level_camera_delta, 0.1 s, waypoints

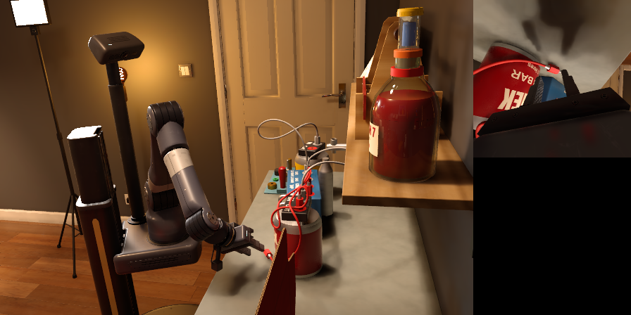R -2 678 1084, 58 67 46, -81 45 37, 39. Base. Camera 733, -3 34 94, 100 8 0

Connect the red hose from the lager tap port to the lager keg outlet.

R524520526486492497500 B500500500
